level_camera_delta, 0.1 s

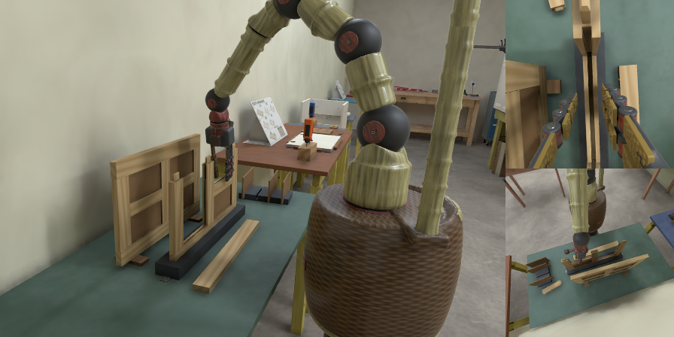R -93 417 1366, 7 98 19, 94 0 -34, 36. Base. Camera 627, 1 28 96, 100 -4 0

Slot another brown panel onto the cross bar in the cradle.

R500473500500500500500 B500500500
